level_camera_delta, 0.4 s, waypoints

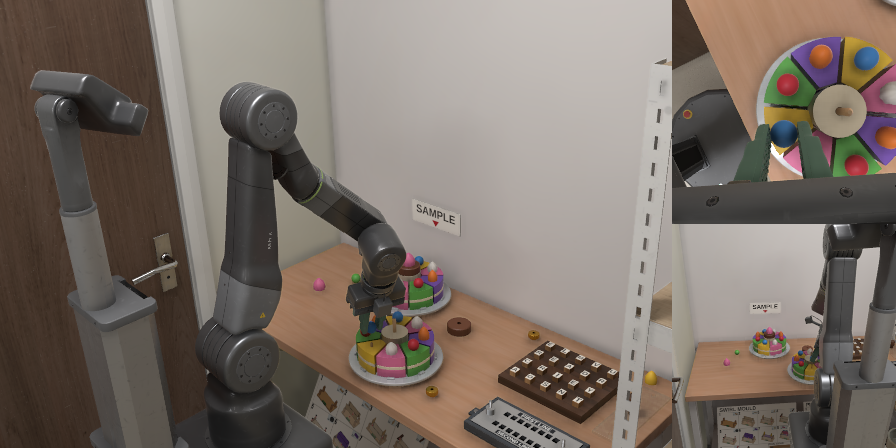R 17 879 1408, -13 94 32, 93 0 37, 24. Base. Camera 999, -3 41 91, 100 7 0

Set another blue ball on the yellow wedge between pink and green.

R500529501500500500476
